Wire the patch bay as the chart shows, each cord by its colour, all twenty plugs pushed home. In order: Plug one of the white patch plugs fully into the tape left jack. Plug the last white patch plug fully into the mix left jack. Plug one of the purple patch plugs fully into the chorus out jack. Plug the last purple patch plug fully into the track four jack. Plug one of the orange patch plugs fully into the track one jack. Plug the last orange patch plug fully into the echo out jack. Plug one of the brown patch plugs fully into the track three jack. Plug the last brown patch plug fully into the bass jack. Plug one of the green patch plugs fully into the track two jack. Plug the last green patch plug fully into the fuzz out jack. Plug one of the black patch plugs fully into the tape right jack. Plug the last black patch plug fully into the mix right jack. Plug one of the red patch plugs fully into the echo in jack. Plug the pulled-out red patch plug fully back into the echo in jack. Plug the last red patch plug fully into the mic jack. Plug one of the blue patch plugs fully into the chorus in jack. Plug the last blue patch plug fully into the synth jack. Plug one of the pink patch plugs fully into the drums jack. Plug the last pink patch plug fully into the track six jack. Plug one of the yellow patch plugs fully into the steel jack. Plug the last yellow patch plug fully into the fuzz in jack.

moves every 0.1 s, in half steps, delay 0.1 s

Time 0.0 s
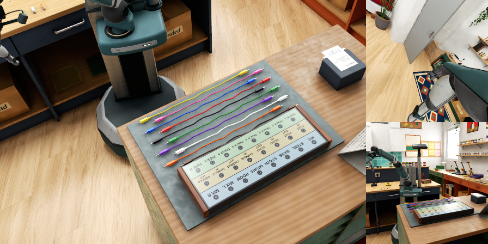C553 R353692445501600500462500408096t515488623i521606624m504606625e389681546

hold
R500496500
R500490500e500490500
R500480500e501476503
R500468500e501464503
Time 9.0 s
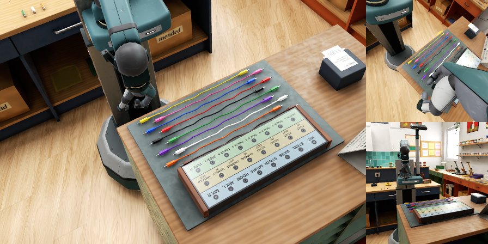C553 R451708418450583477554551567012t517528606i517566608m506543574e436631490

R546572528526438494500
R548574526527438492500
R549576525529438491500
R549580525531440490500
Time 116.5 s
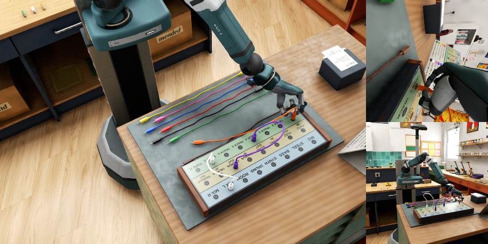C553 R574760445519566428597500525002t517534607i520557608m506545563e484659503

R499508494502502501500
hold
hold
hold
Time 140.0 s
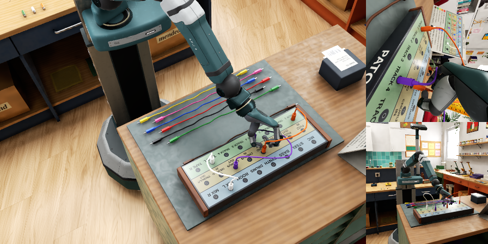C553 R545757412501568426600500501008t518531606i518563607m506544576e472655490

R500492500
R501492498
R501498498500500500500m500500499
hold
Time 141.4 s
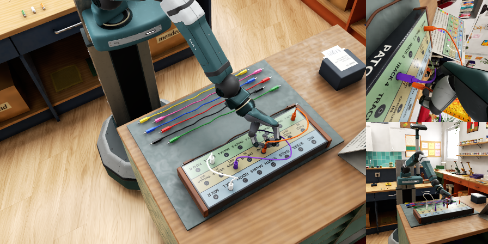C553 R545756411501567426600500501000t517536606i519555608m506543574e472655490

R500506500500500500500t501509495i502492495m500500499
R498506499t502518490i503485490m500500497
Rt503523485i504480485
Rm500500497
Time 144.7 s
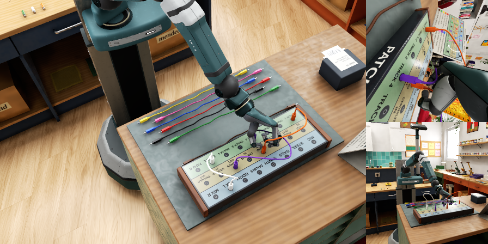C553 R545757412501567426600500501012t517528606i517566607m506543573e472655490

Ri500499500
hold
hold
R499498502
R499496504
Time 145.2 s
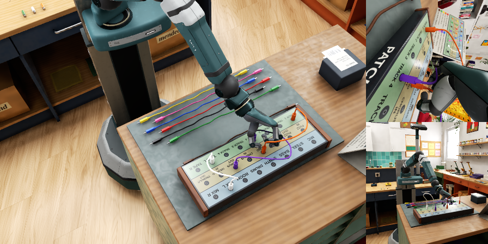C553 R545757412501567426600500501012t518528606i517566608m506543574e472655490

R500488510
R499476519500498500500
R499458526500496500500
R499440529
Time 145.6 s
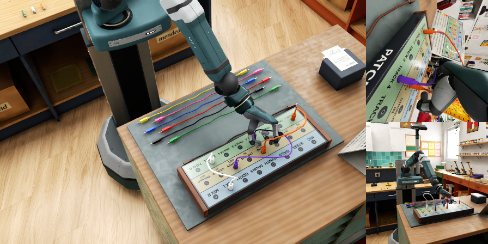C553 R545754415502567426600500502012t518528606i517566608m506543574e471650493

R489440534500498500500
R468458541
R447472554503500500500
R429474565
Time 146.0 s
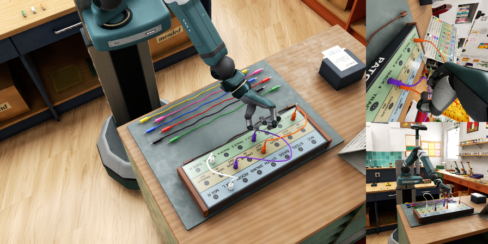C553 R539743425503567426600500504012t518528606i517566608m506543574e465639499

R418470574503502500500
R411468581503502500500
R401470574510510497500
R389474554520522489500
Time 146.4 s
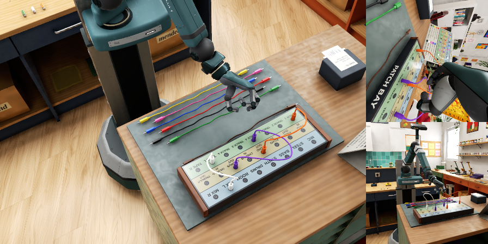C553 R521736441503570428600498501012t518528606i517566608m506543574e453625510

R386482522530536485500
R395492489537548479500
R405502467539556476500
R412506455540558474500
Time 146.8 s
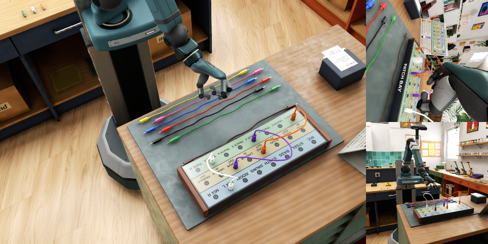C553 R499735443494585447594487469012t518528606i517566608m506543574e442619514

R415508450537560475500
R417510448534560473500
R417518448531560473500
R415528450530562472500
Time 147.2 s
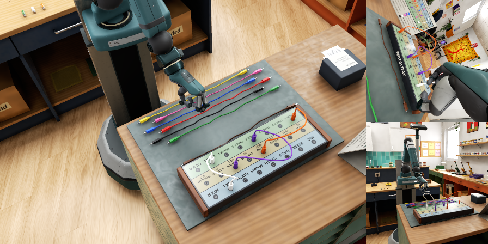C553 R483737434496596474568484429012t518528606i517566608m506543574e437619510

R428546459525554476500
R449566471518538481500
R471570482510524490500
R484560491506512495500
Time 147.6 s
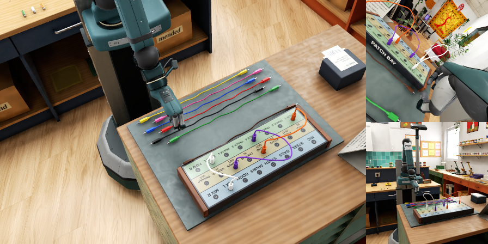C553 R473750429504599488542487410012t518528606i517566608m506543574e437624500

R492540497
R496518499
R498504499
hold
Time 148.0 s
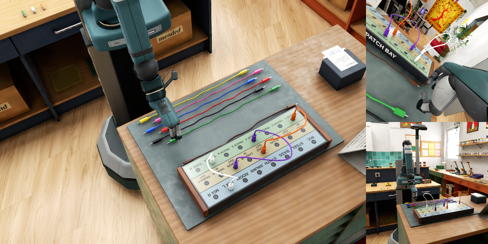C553 R472755429505599489540488409012t518528606i517566608m506543574e438627496

R500500500
Rt503502501i500503502m500500501
Rt525515503i498515509m499500514
Rt543533495i502550506m497529546
Rt544549482i508567491m497582544
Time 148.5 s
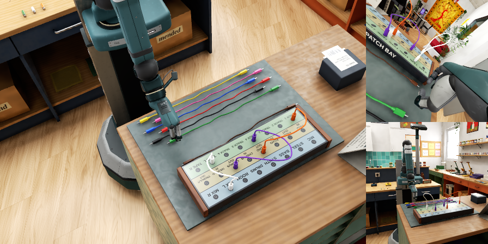C553 R472755429505599489541488409014t552548608i516600618m505554609e438627496

Rt522556469i507553484m499602514
Rt496548468i508525486m501577486
Rt487529480i504509492
Rt491512493i503503498m501507494
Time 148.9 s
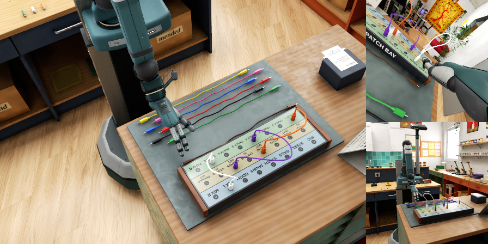C553 R472755429505599489541488409027t559602574i526640600m504648608e438627496

Rt496499504i502494506m500475514
Rt494489513i503486512m500420512
Rt486482517i502476517m501397472
Rt477480515i502481512m501424444
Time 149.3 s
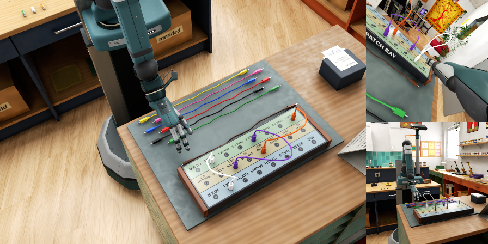C553 R472755429505599489541488409000t552593587i529626612m505568619e438627496

Rt481486508i501488507
Rt489495502i500492504
Rt497498500i499494503m500500493
Rt500498501m500501494
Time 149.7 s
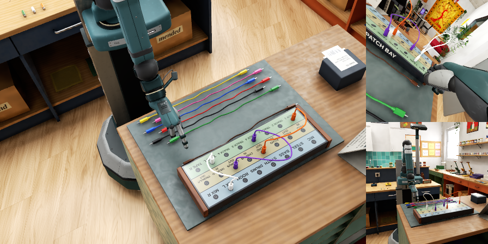C553 R472755429505599489541488409000t533581594i529611621m505539568e438627496

R505516493t500497501i500498501
R510546483t500498500
R513568478
R509574484
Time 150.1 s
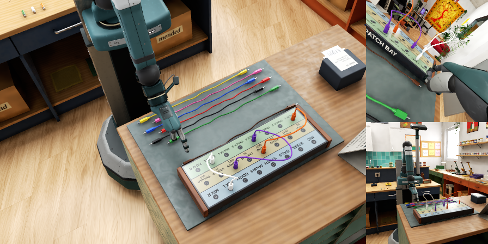C553 R474765425505599489541489409000t533578594i529610621m505540564e442634489

R503566492
R501556496
R502542497
R501530498
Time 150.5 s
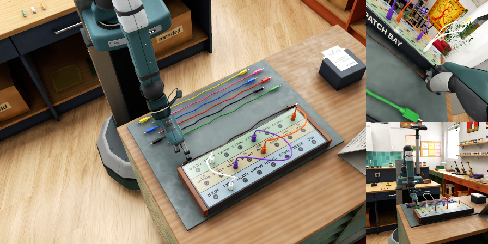C553 R475775425505599489541488409000t533578594i529610621m505540564e445643481

R498516503
R494508508
R489502519
R482500532
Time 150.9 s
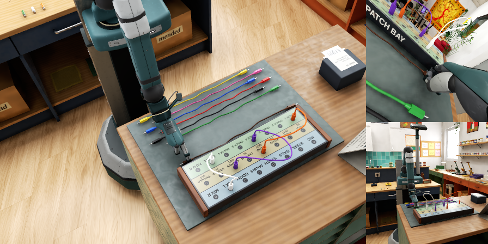C553 R474777426505599489541488409000t533578594i529610621m505540564e446644480

R480500539
R478500541
R478500541
R478500541500502500500
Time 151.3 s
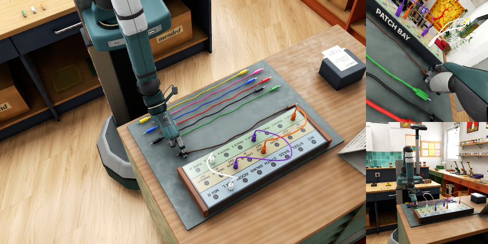C553 R468777436505599489540488409000t533578594i529610621m505540564e445642481

R484496530
R492488514
R499472502
R501452498
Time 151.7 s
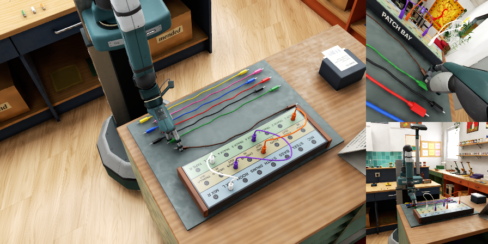C553 R467775439505599489540488409000t533578594i529610621m505540564e443639484

R501454498
R500476500
hold
hold
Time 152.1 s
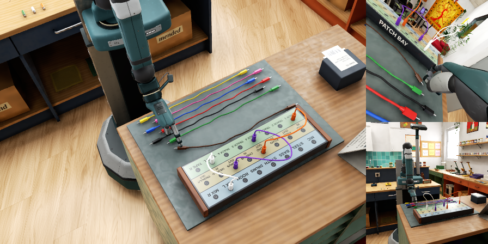C553 R467769438505599489540488409000t533578594i529610621m505540564e441634488

R500500500
R498478506
R491444516
R512422531500494500500
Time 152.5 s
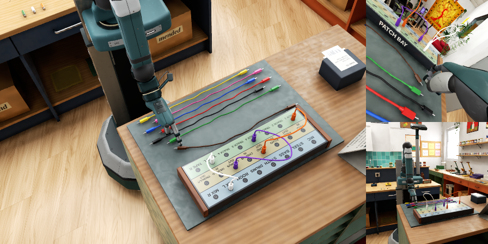C553 R466761441505599489540488409000t533578594i529610621m505540564e439630493

R555426546500482500500
R596448551500472500500
R622468549500468500500
R632482549502466501500
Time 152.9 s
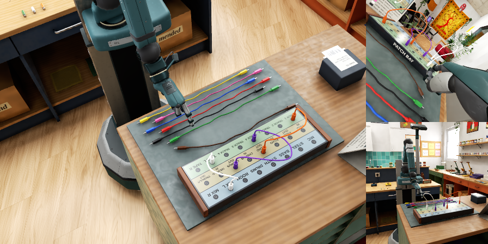C553 R486751451507599490557488419000t533578594i529610621m505540564e441622506

R636490550501466498500
R639496549501468498500
R639498549501470498500
R640500548501472498500
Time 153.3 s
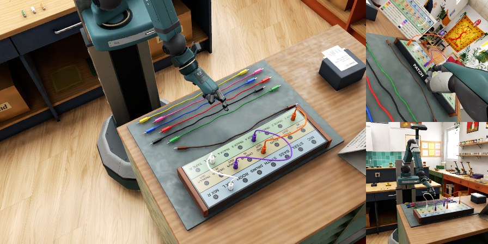C553 R514750460508599492574488434000t533578594i529610621m505540564e451624510

R639502549501474498500
R640506548501474498500
R641508546500476497500
R639516542500480497500
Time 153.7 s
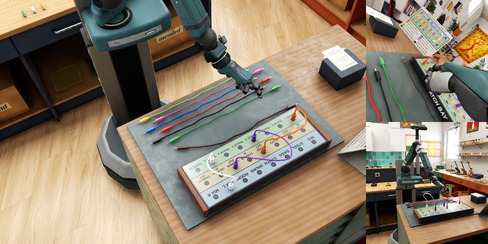C553 R538751467509599493584489446000t533578594i529610621m505540564e464631512

R635526537501482498500
R611542520501488498500
R570558498
R535570485
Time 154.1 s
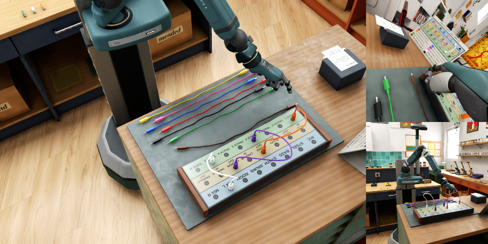C553 R560759471510599495588489454000t533578594i529610621m505540564e477643511

R515574486
R506568492
R503558495
R501544496
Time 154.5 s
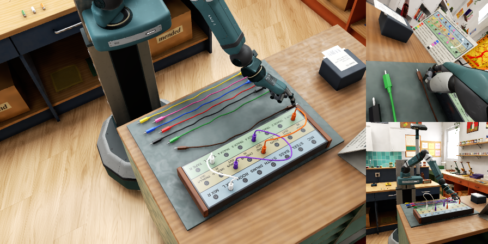C553 R563774469510599494588488453000t533578594i529610621m505540564e483653507

R498532499
R498518503
R494508508
R488502516
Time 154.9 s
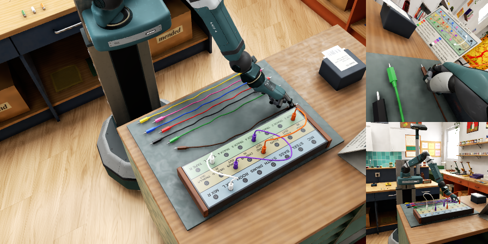C553 R562777469510599494588488454000t533578594i529610621m505540564e485656506

R482500529500496500500
R478500538
R475500539500496500500
R482496529500496500500
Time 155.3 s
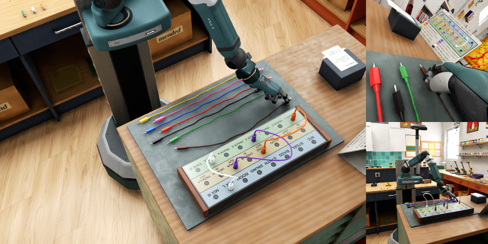C553 R558777476511599494589488456000t533578594i529610621m505540564e484653509

R492488514
R500472503
R501452498
R500432500
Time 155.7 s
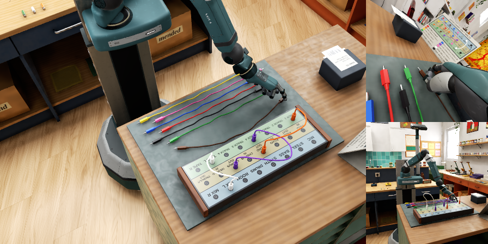C553 R557772478511599494589488457000t533578594i529610621m505540564e482648511

R498416503
R498428503
R499464502
R500492500
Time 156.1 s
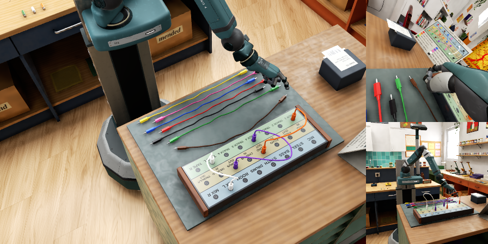C553 R557758478511599494589488457000t533578594i529610621m505540564e476640514

hold
hold
Rt500498503i499500500
Rt499485516i496499501m500501502
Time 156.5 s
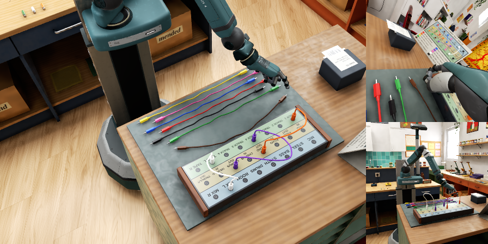C553 R557758478511599495589488457000t533578595i529610621m505540564e475640514

Rt493456530i491498502m500501505
Rt487429528i489496502m501503508
Rt486428514m501502507
Rt488450500i495497501m501502505
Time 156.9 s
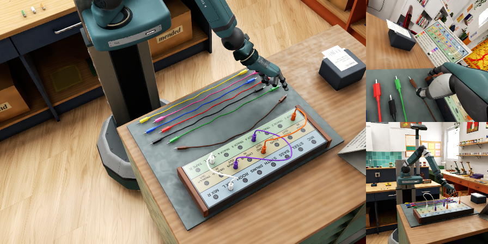C553 R557758478511599495589488457046t522514628i518607623m506542571e476640514

Rt493474495m500501503
hold
hold
R510508490508508499500t499514501i499489502
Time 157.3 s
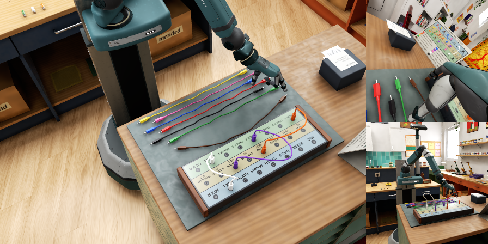C553 R557758478511599495589488457071t516488623i516606624m506543574e476640514

R521518481517520500500t500517499
R532530469526530498500t500516496i500487500
R537534465530536496500t500511489i500489493
R530528472524530497500t500511485i500490489
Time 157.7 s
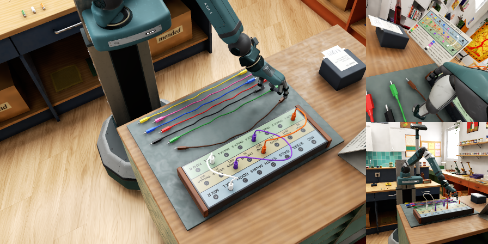C553 R564765473513599511577497436040t516510617i515586622m506543574e480647510

R518516481516520499500t501511487i501489483
R507506490t501513492i501490488
R502502497t501510497i501490493
Rt500505499i501490499
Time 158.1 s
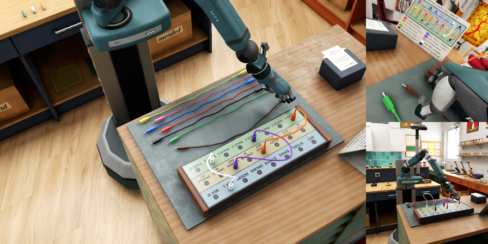C553 R565766471514598515573500432021t517523606i516575608m506543574e482651508

Rt500501500i501495500
Rt501502500i501495500
Rt500499500
Rt500502500i500497500
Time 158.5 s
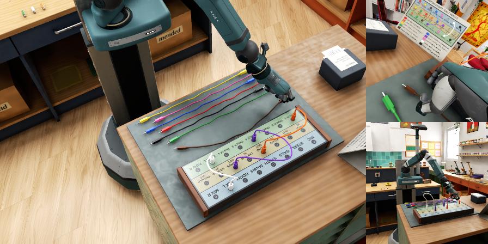C553 R565766471514598515573500432015t517525606i518567608m506543574e482651508

Rt500503500
Rt500501499i500498499
Rt501502500i500499500
Rt501503499i501495499m500500499
Rt500501500i500501500m500501500
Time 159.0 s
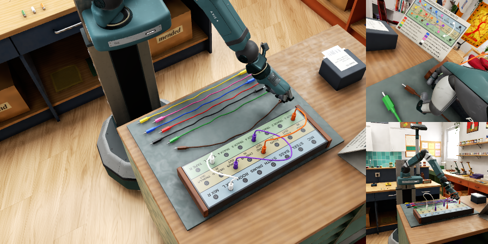C553 R565766471514598515573500432012t517527606i517565607m506543574e482651508

hold
Rm500500501
hold
hold
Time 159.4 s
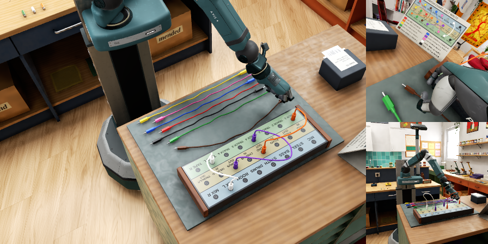C553 R565766471514598515573500432012t517528606i518566607m506544574e482651508

R514522512501498498500
R527546524501496498500
R524552522
R512544511
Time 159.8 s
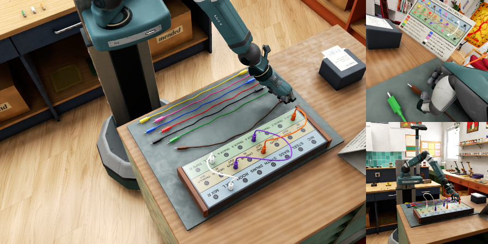C553 R569774475514598516575500433012t517528606i518566607m506543575e486657508

R502532504
R500524503
R502514501
R500508500
